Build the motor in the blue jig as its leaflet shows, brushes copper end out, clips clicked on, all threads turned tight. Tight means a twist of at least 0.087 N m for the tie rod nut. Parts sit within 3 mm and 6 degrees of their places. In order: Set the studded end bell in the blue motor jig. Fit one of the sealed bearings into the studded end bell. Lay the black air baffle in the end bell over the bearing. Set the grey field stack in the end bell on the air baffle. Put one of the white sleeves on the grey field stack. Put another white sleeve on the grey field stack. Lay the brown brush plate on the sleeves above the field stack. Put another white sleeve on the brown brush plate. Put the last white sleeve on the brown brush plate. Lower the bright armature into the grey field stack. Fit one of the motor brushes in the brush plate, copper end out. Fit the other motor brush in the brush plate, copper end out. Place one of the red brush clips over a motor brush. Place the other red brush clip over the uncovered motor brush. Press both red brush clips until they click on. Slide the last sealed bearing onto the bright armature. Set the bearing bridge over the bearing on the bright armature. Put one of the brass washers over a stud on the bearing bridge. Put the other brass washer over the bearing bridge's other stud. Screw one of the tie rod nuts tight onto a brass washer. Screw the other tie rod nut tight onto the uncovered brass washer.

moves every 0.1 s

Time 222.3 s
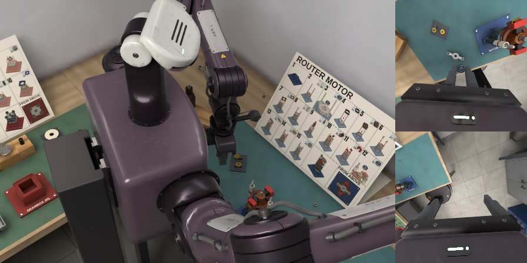C549 R593703326500600500538500407110e518632316 L516773460500600501518501402021e495681528

L525488454499502500500e550469455
L525489455499502500500e540479458
L524491458499502499500e533492460
L521495461499502499500e528499463
L515498472500502500500
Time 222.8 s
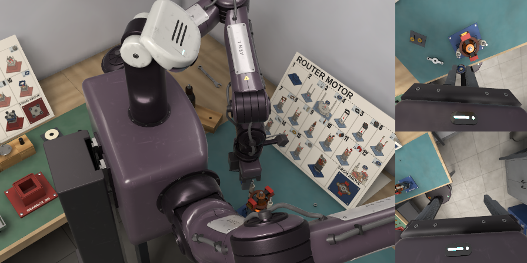C549 R593703326500600500538500407110e517632316 L529768436500600501514501401021e517671504

L510500483
L504500493
hold
L498499501
hold
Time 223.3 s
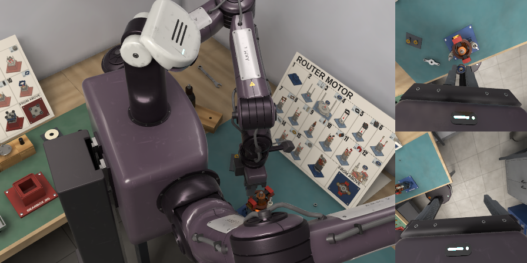C549 R593703326500600500538500407110e517632316 L531768433500600501514501401021e520671500

hold
hold
L499500502
L498500503
hold
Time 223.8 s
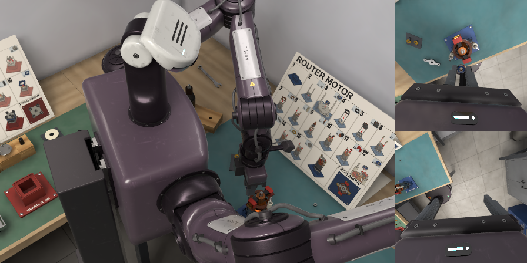C549 R593703326500600500538500407110e517632316 L531769433500600501514501401021e520671500

hold
hold
hold
L504501501
L509503502
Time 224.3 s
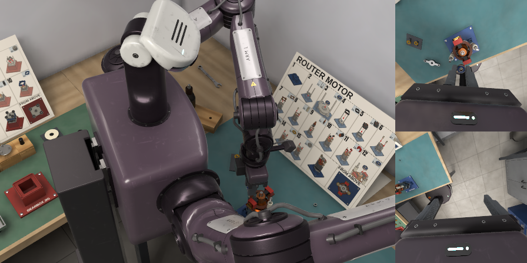C549 R593703326500600500538500407110e517632316 L532769434500600501514501401021e520671500

L515506503499500500500
L518508503
L513507502
L506505501
hold
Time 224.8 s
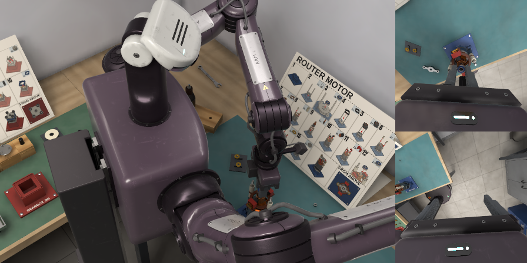C549 R593703326500600500538500407110e517632316 L539773434500600500514500401021e521674499

hold
hold
hold
hold
L500502501
L499504501
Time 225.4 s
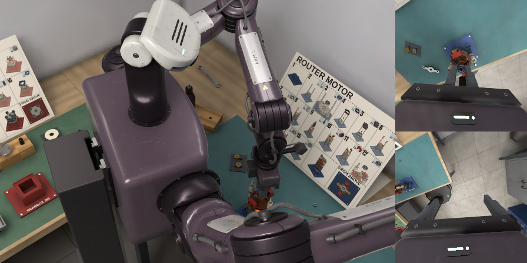C549 R593703326500600500538500407110e517632316 L540773435500600500514500401021e521674499

L498505500
L498505500
L499505501
L499505501
hold
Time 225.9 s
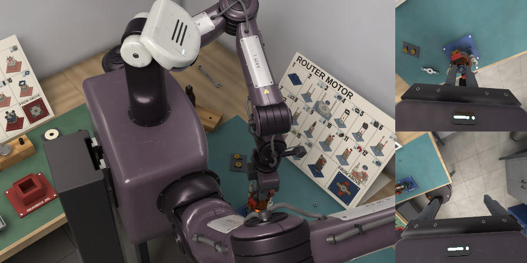C549 R593703326500600500538500407110e517632316 L540776435500600500514500401021e521676499

hold
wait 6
L498499501500501500511
hold
hold
L499500500
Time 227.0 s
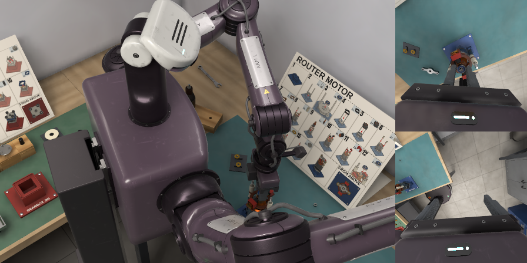C549 R593703326500600500538500407110e517632316 L540776435500600500513500401031e521676499

hold
hold
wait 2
L498495501
L498491501
L497484502
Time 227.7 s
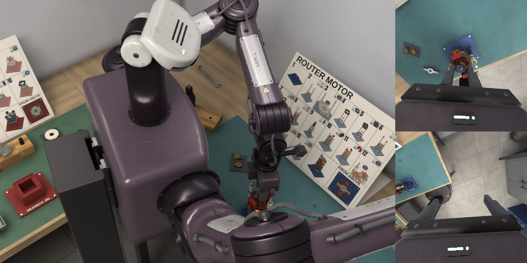C549 R593703326500600500538500407110e517632316 L540774435500600500513500401032e521675499

L495478505500500499500
L489476512500502498500e486481513
L480479520500505497500e479473517
L473490527500506496500e475481523
L470504532500507495540e473495530
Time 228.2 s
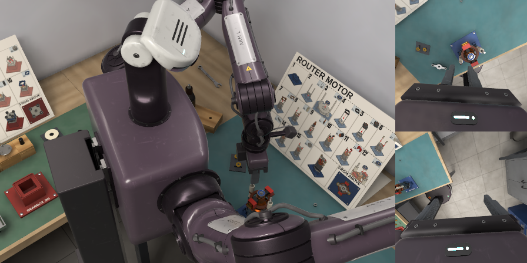C549 R593703326500600500538500407110e517632316 L534764441504600500508500400032e512665508

L472520531500506495540
L475533527500506496540
L478541523501505497540
L480544521501505497540
L481545520500505497540e479543525
